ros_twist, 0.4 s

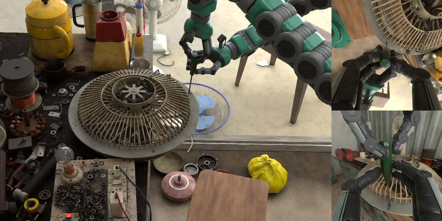R 773 -58 177, 50 86 1, 86 -50 6, 21, tips 0 -19 145, 12 19 147, -12 19 147. L 776 -55 224, 6 -1 -100, 99 -12 6, 13, tips 0 15 144, 12 -17 146, -12 -13 146. Camera 435 1195 1163, 24 -70 -67, -94 -35 3

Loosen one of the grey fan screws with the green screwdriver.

right_twist: {linear: {x: 0.000, y: 0.000, z: 0.000}, angular: {x: 0.00, y: 0.00, z: 0.00}}
right_gripper: {position: 0.031}
right_thumb: {thumb_x: 0.000, thumb_y: -0.012, thumb_z: 0.000}
right_index: {index_x: 0.000, index_y: 0.011, index_z: 0.000}
right_middle: {middle_x: 0.000, middle_y: 0.010, middle_z: -0.002}
left_twist: {linear: {x: 0.000, y: 0.000, z: 0.000}, angular: {x: 0.00, y: 0.00, z: 0.00}}
left_gripper: {position: 0.000}
left_thumb: {thumb_x: 0.000, thumb_y: 0.000, thumb_z: 0.000}
left_index: {index_x: 0.000, index_y: 0.000, index_z: 0.000}
left_middle: {middle_x: 0.000, middle_y: 0.000, middle_z: 0.000}
